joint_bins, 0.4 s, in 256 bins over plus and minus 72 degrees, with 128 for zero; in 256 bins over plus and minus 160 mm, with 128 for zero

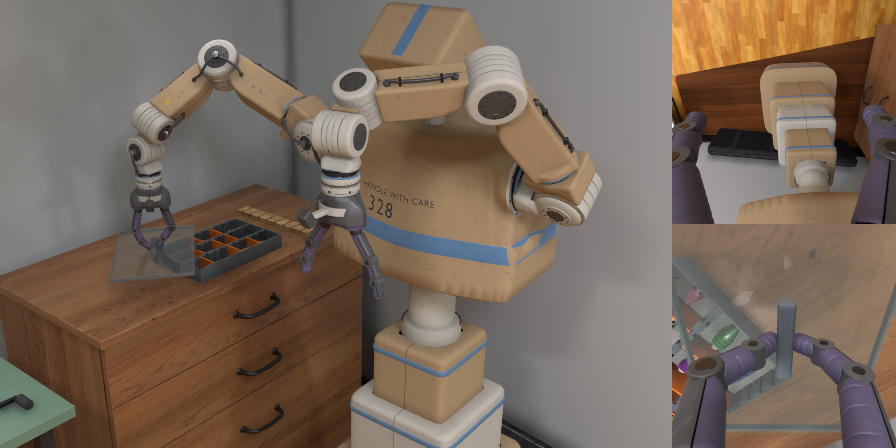R joints -3 119 -39 94 -44 26 136, 212 -651 87, 1 -1 -100, 76 -65 1, 7, tips 0 -11 145, 0 12 146. L joints 143 -5 -125 77 -63 58 -100, 401 81 294, 0 0 -100, 0 -100 0, 126, tips 0 75 146, 0 -74 147. Torso joints 462. Base. Camera 1285 812 856, -71 -59 -38, -64 77 0

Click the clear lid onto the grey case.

169 141 76 152 139 119 165 0 128 128 128 128 128 128 128 128 128 128 128 128 128 255 128 128 128 128 128 128 128 128 128 128
